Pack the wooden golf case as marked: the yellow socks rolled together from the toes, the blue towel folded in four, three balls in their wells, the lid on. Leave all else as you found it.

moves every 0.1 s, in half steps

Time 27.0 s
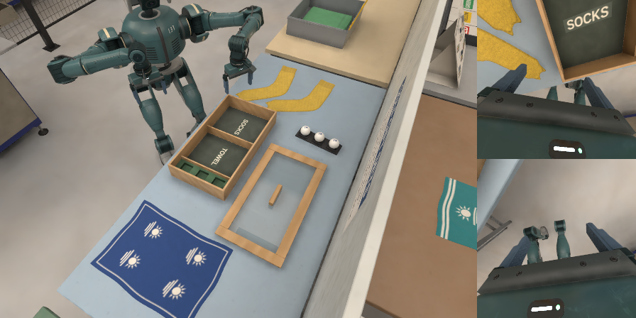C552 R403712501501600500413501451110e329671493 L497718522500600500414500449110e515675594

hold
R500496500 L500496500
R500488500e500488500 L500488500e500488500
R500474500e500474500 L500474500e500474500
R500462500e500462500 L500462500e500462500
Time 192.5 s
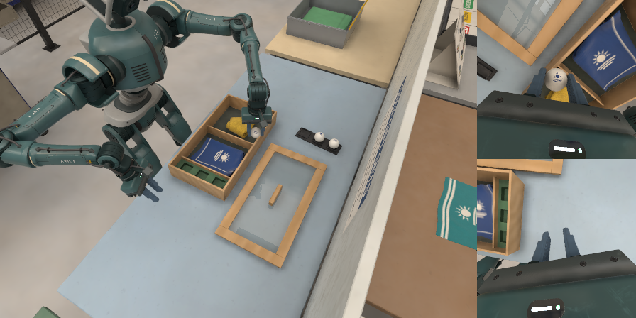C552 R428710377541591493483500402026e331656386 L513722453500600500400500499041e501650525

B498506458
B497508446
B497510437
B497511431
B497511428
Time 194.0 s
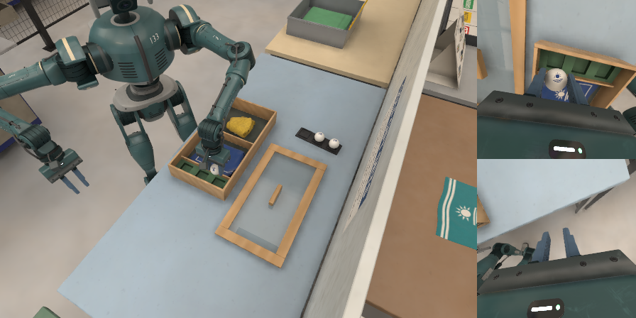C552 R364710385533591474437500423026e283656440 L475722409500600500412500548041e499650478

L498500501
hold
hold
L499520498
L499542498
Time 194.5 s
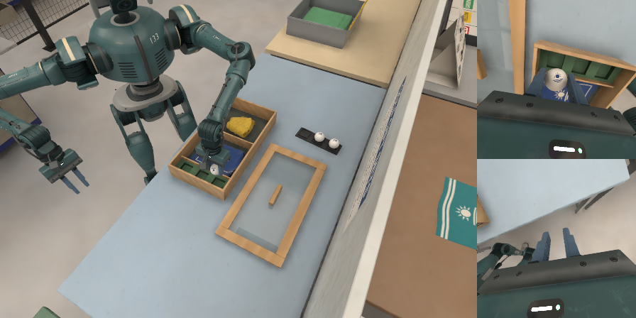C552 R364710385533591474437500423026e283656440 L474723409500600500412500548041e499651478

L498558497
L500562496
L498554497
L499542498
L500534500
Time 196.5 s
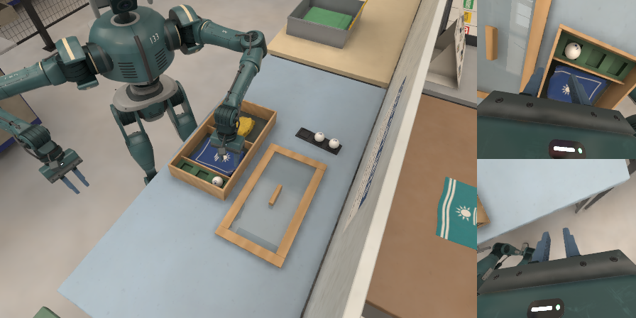C552 R364710385533591474437500423026e283656440 L490718417501599489406505535049e510647491

L592506553481474499500
L595506554481472499500
L595506554481472499500
L595506554481474499500e533504594
L594506552481474499500
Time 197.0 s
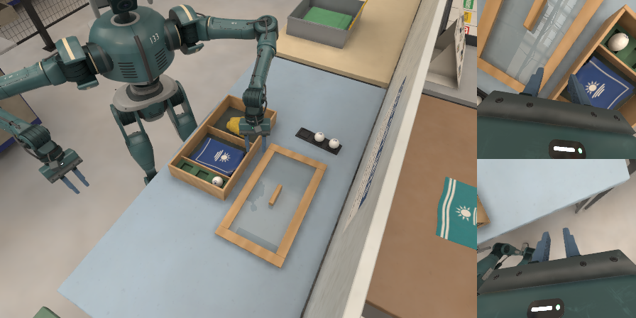C552 R364710385533591474437500423026e283656440 L516720432507596472401510509049e523647517

L597506553481472499500
L595508554481472499500
L597506553479472500500
L597508553479470500500
L598510555478468498500e497512571
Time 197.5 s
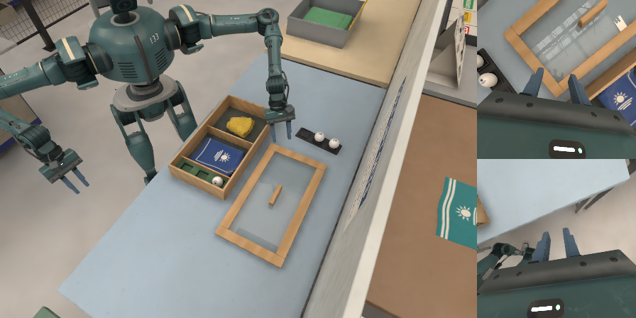C552 R364710385533591474437500423026e283656440 L543722447517589457403509479049e526652541

L597508553478472498500
L597510553480474497504
L598512555481474499500
L595514554484476500503
L596516556484476500500
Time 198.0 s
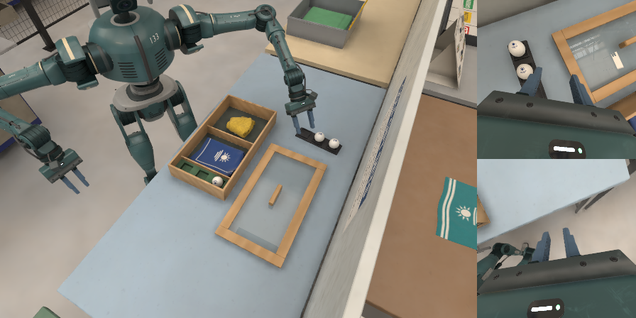C552 R364710385533591474437500423026e283656440 L569725462530580448411504456055e524656556

L594516552483476498500
L578514543485478497500
L555510531490484499500
L528504516496492500500
L509502504
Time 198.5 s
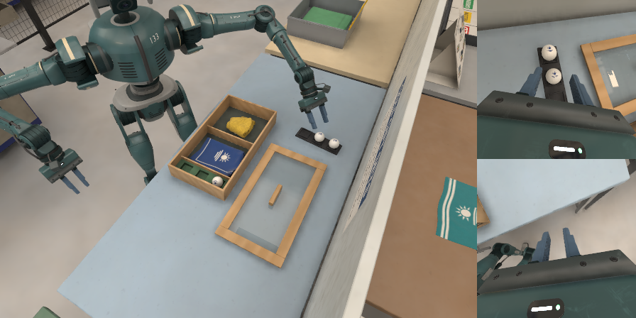C552 R364710385533591474437500423026e283656440 L584728471538575445418500443055e523658559

hold
hold
hold
hold
L506524490e506500478
L512548481e510506457
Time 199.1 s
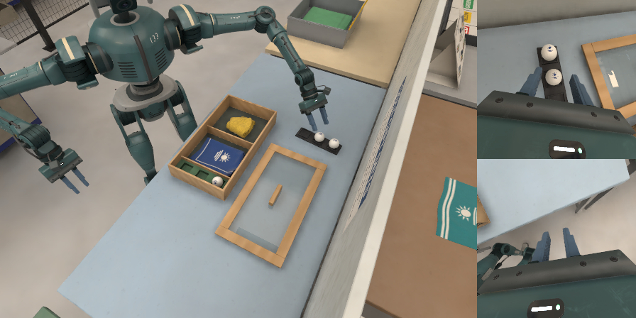C552 R364710385533591473437500423026e283656440 L585731470538575445418500443055e524658557

L514556480
L509554488
L506548494
L502542499
L500526500
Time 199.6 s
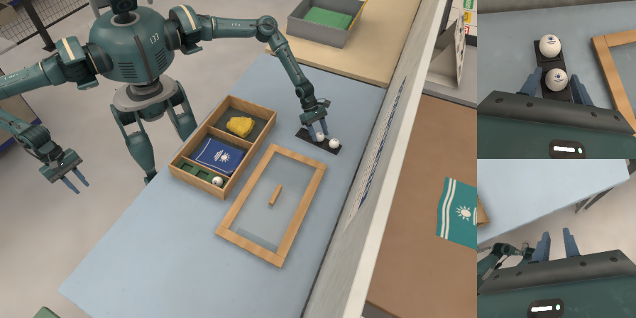C552 R364710385532591474437500423026e283656440 L586745467538575445418500443055e525663547

hold
hold
L501498502500500500460
L501500502500500500460
L500500500500500500460
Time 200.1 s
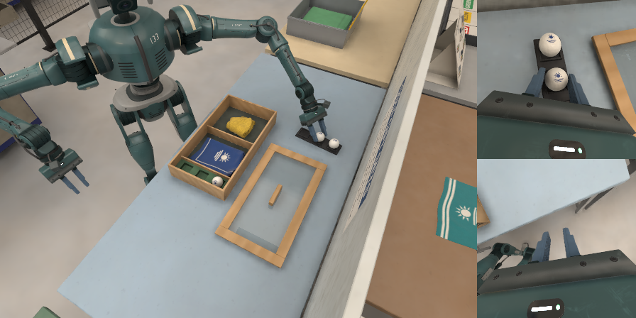C552 R364710385533591474437500423026e283656440 L587745467538575445418500443042e525663547

L500500500500500500460
L500500500500500500490
L500500500500500500490
L500500500500500500490
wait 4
L500474500
L499444498
L491418496
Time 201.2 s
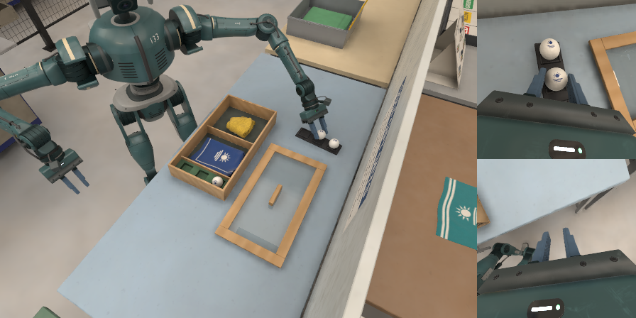C552 R364710385532591474437500423026e283656440 L587739467538575445418500443041e525661549

L480406493500502500500
L456418484504510500500
Re501500502 L431440472512518500500e497476515
L413468464517522502500
L401488460519524501500
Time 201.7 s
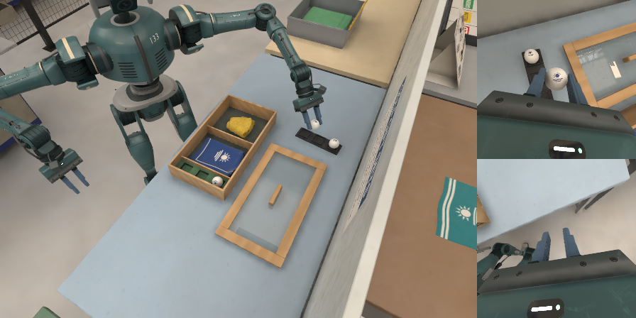C552 R364710385533591474437500423026e283656440 L573720462532579447412504453041e524655556

L399502461519524501500
L398504462517526502500
L397502460517526502500
L398502462517524502500e506484458
L398504462517524502500e506484446
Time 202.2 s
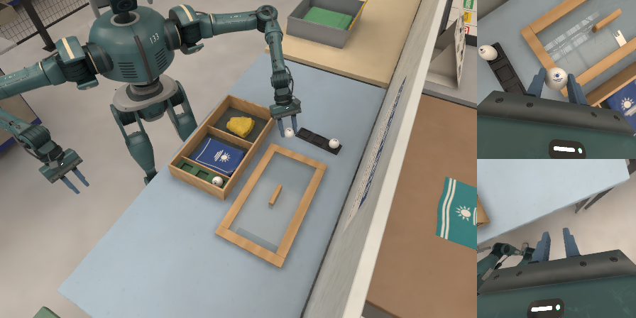C552 R364710385532591474437500423026e283656440 L545721451520587455404509475041e526652547

L399504461517524502500e504482438
L400504462517524502500
L400502462517524502500
L399502463519524501500
L400502462518524499500
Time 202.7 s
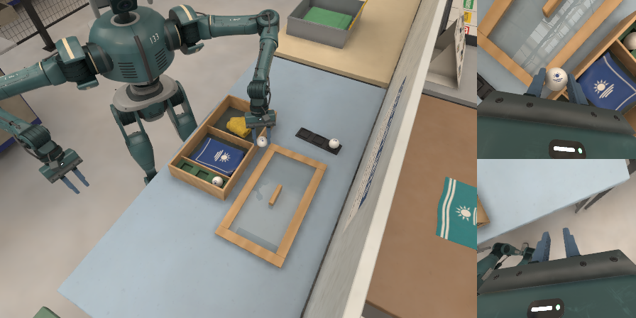C552 R364710385532591474437500423026e283657440 L517722440510594467401510499041e526649529

L401502464517524502500e484488415
L401502464517524502500e477488412
L400502462517524502500e470486411
L400502462517524502500
L402500461516524500500
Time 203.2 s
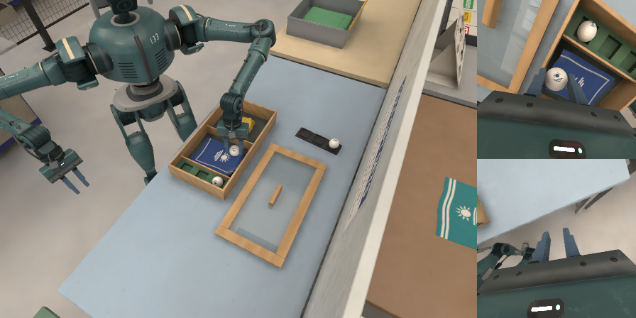C552 R364710385532591474437500423026e283657440 L490723430503598482403508523041e519646505

L403500463516524500500
L403500463516524500500e444504414
L405502462517524502500e437504418
L420502469513520502500e441502432
L440500476510514501500e455508454
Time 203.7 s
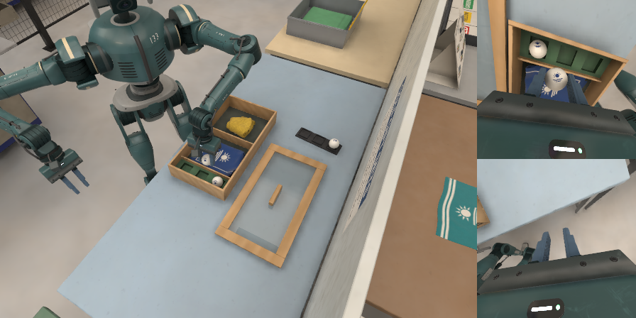C552 R364711385532591474437500423026e283656440 L464723420500600497410501544041e503647483

L462498485504510500500e469506469
L476500491503506501500
L488500495
hold
L500500500500500500500
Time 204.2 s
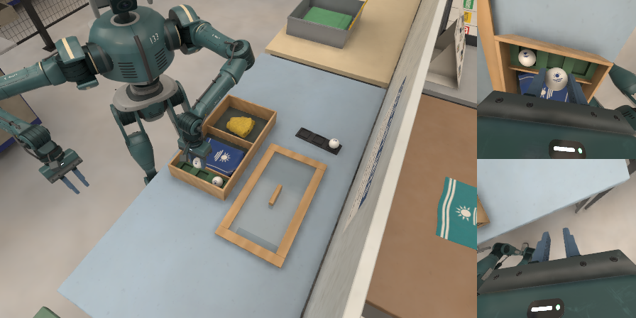C552 R364710385533591474437500423026e283656440 L458723417500600500413500549041e499648478

hold
L500502500
L500520500
L502540499
L501554497
L499558498
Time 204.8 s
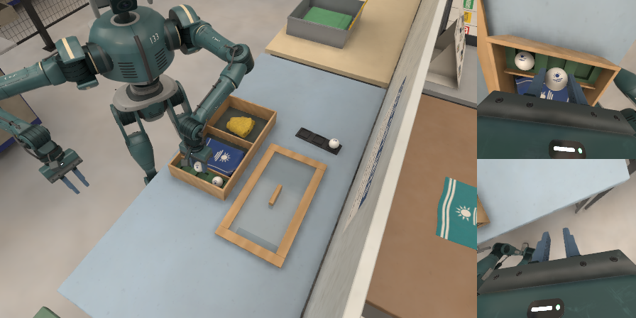C552 R364710385533591474437500423026e283656440 L458730417500600500413500549041e498652477

L500552500
L500540500e494516494
Re500498500 L500534500
L500530500500500500510
L500518500500500500508
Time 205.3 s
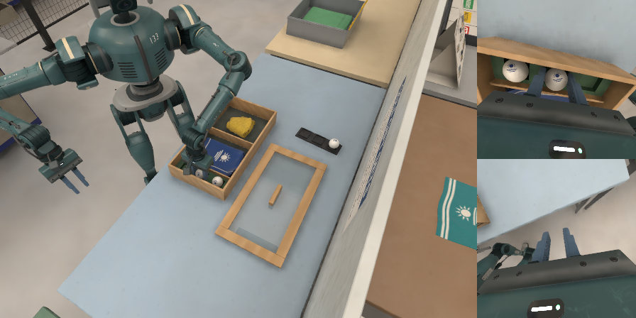C552 R364710385533591473437500423026e283656440 L458741417500600500413500549041e496657476

hold
hold
hold
hold
L502476499
L502446499
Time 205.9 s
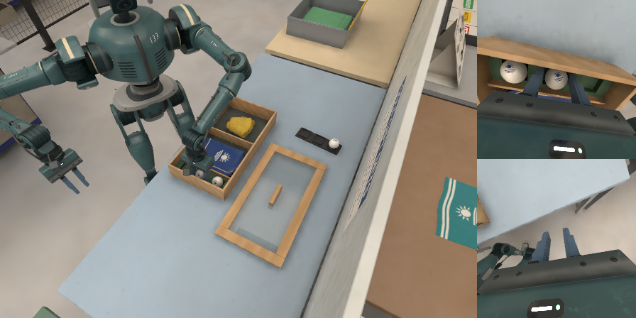C552 R364710385533591474437500423026e283656440 L458740417500600500413500549049e496657476

L505418501
L513406506
L540416514496492500500
L567442521488484500500e554460559
L589470527486478499500e562474573
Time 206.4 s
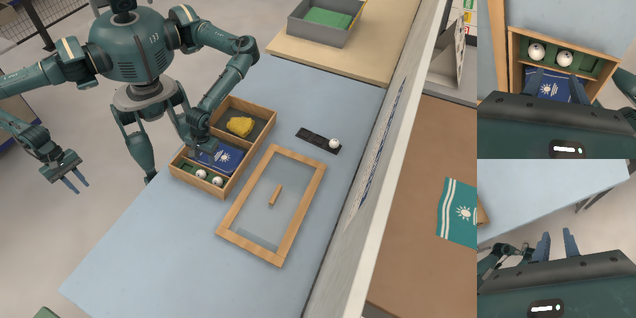C552 R364710385533591474437500423026e283656440 L467719420500600495410502543049e505645484

L598492531484476500500e561490578
L601504532484478500500e555498581
L603506531484478500500e549504582
L603506531484478500500e542506582
L601506532486478499500
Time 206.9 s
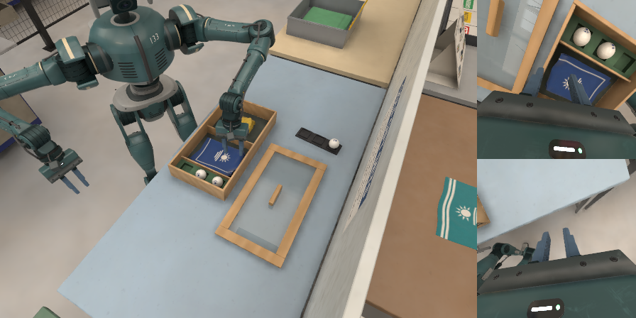C552 R364710385533591474437500423026e283656440 L495719429503598480403508522049e520645507

L600504530485476497500
L601504532483476498500
L603506531484478500500
L605506530484478500500e513512566
L603504531483476498500e508506562
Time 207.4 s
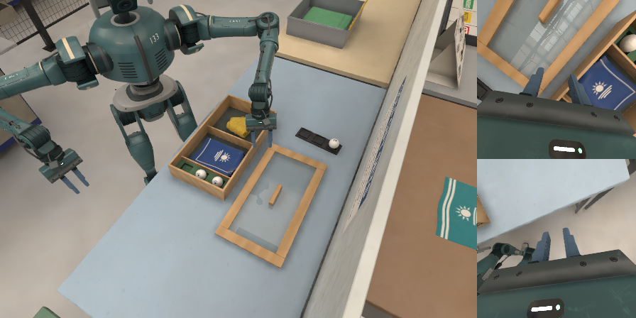C552 R364710385533591474437500423026e283656440 L523721437509594467400510500049e526649528

L604504533483476498500
L606506532483476498500
L605508530483476498500
L605508530481474499500
L606508532481474499503
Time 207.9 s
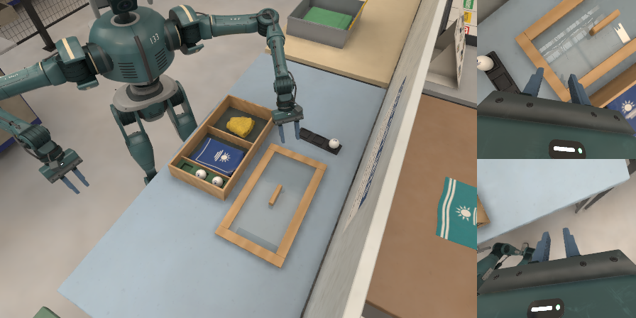C552 R364710385533591474437500423026e283657440 L551722446520587455404509475049e526653542

L606508532483476498500e498510522
L603510531486478499504e500506512
L604512533486480499500e500512504
L604512533486480499500e499516498
L604514533486480499500e500520491
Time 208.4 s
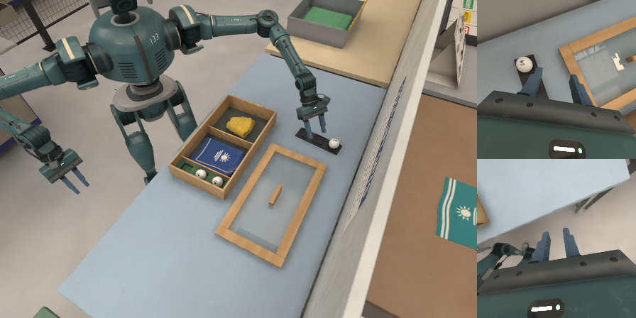C552 R364710385533591474437500423026e283656440 L580725456530580448411504455053e526657545

L600514530485480497504e500522484
L581512525487482498500
L556508517492486498500
L529504506
hold
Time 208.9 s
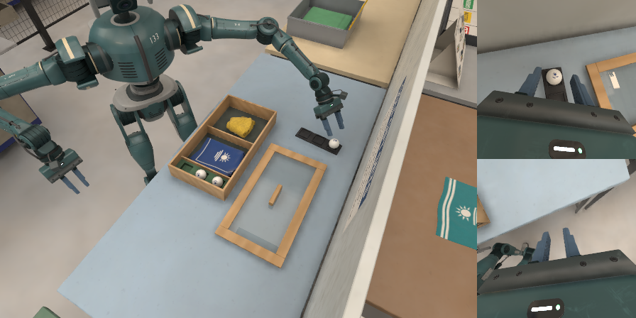C552 R364710385533591474437500423026e283656440 L598728462538574445418500443057e526662541

L500500500
hold
L502504499
L506524490
L509546479
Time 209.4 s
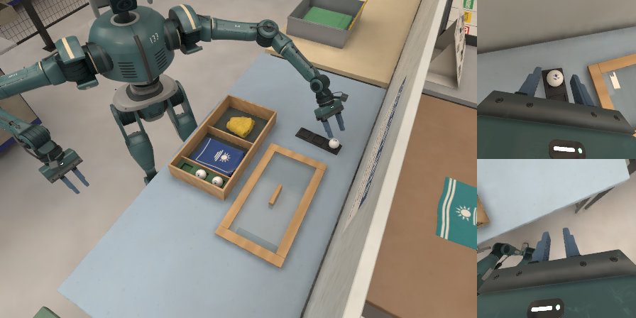C552 R364710385533591474437500423026e283656440 L599732460538575445418500443057e526663539

L509556479
L505552485
L503548494
L502540499
L501524502
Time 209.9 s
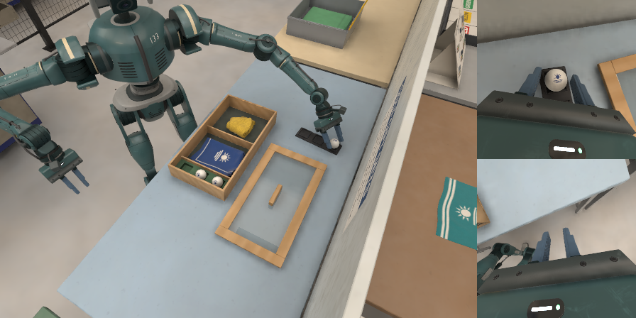C552 R364710385533591474437500423026e283656440 L600745458538575445418500443057e524673530

L500508500
hold
L500500500498500501460
L500500500500500500460
L500500500500500500460
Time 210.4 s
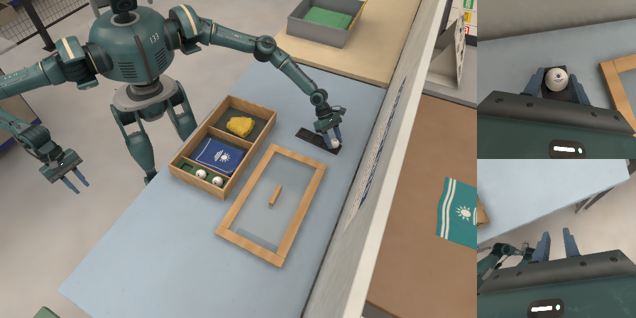C552 R364710385533591474437500423026e283656440 L600745458538575445418500443043e524674529

L500498500500500500460
L500500500500500500490
L500500500500500500490
L500500500500500500490
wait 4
L500474500
L499444498
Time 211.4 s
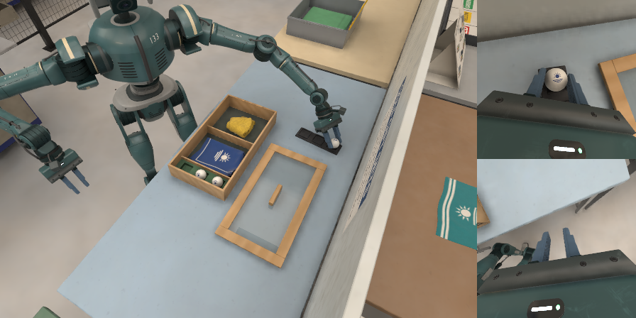C552 R364710385532591474437500423026e283656440 L600743458538574445418500443041e524673530

L492418498e513438534
L479406496501502502500e511428540
L451418491505508501500e507436544
L423440486512516500500
L402468482514520501500
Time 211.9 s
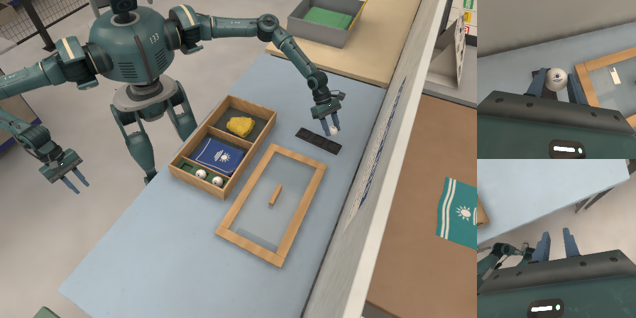C552 R364710385532591474437500423026e283656440 L590722455535577446415503448041e526657541

L394490480515522503500
L390500477515522503500
L390502477514522501500
L390504477514522501500e500488496
L390502477514522501500e501486486
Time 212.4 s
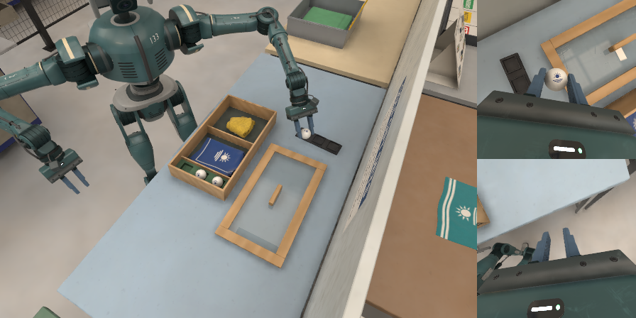C552 R364710385532591474437500423026e283656440 L561721450524584452406508467041e526653545

L391502479515522503500e501486481
L392504481517520502500e501490474
L392504481516520500500e501488465
L392504481514522501500e500486459
L391502479515522503500
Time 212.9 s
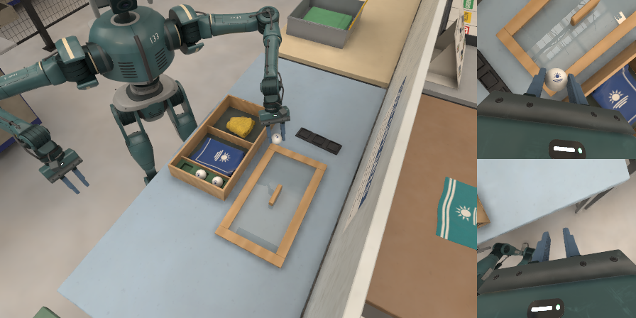C552 R364710385532591474437500423026e283656440 L532722444515591461401511487041e526649537

L394500480515520503500
L394502480514520501500
L395502482514520501500e489488433
L395502482516522500500e485482430
L395502482514522501500e480486424
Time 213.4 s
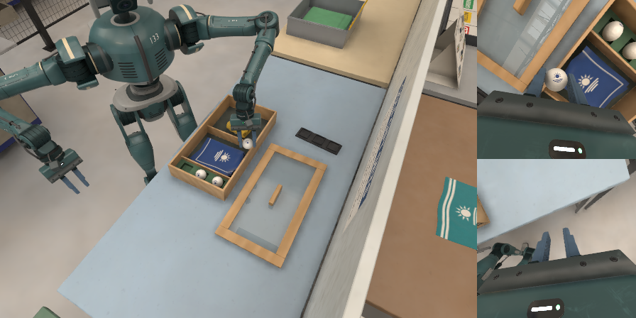C552 R364710385532591474437500423026e283657440 L503722438508596472401510508041e524646520

L394502480514520501500e475492420
L394502480514520501500e470492418
L395502482515520503500e461492416
L397500481514520501500
L397500481514522501500
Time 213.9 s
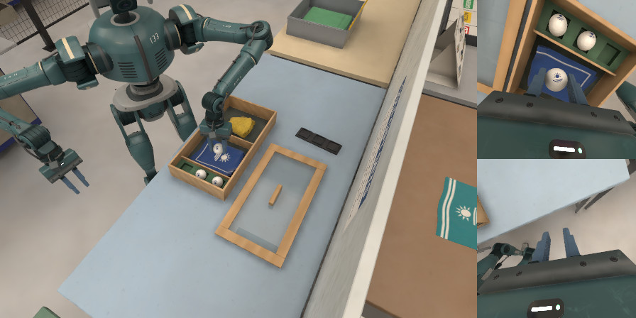C552 R364710385532591474437500423026e283656440 L474722432503599484404507528041e515643498

L397500481514522501500
L399500480514520501500
L401500480514520501500e434502429
L422500485510516501500
L448500490507510501500
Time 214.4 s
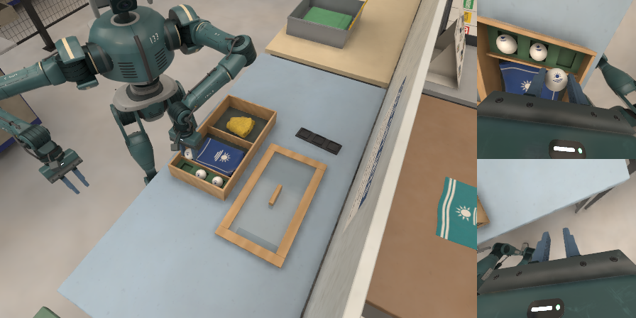C552 R364710385532591474437500423026e283656440 L447723427500600497411501546041e499645479

L467502494504506500500
L479500496503504501500
L489498497
hold
L500500500
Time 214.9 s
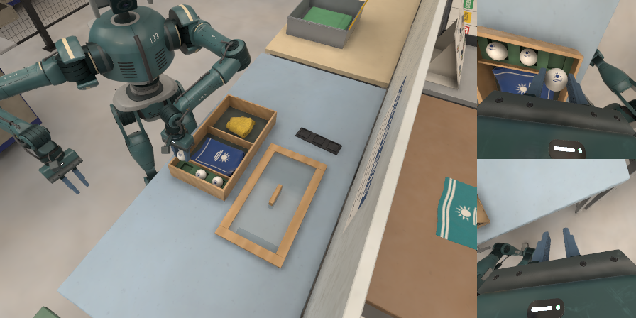C552 R364710385533591474437500423026e283656440 L442723426500600500413500548041e495646475

hold
L500504500
L500520500
L500538500
L500552500
L499558498e490530490
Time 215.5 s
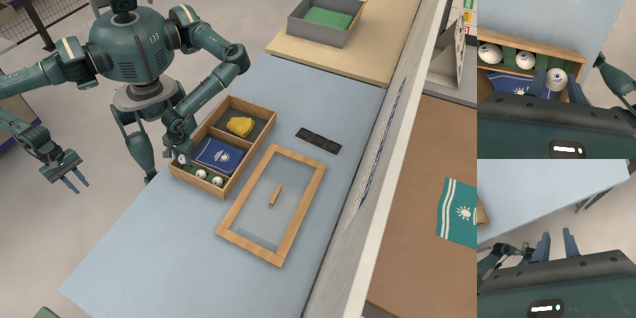C552 R364710385533591474437500423026e283656440 L442730426500600500413500548041e494650475

L499552498e491526492
L500540500e492518493
L500534500e495518496
L500530500500500500510
L500518500500500500508
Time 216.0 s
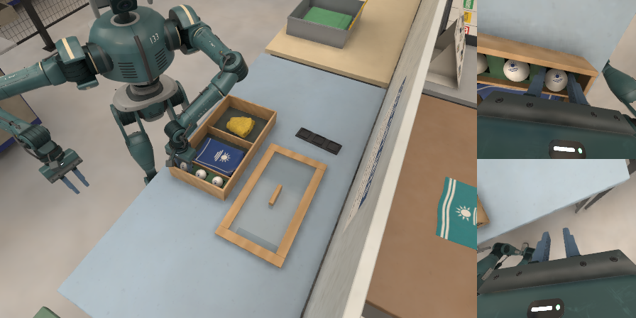C552 R364710385533591474437500423026e283656440 L442742426500600500413500548044e493656473

hold
hold
hold
hold
R507500501 L500474500
R512500500 L501444502
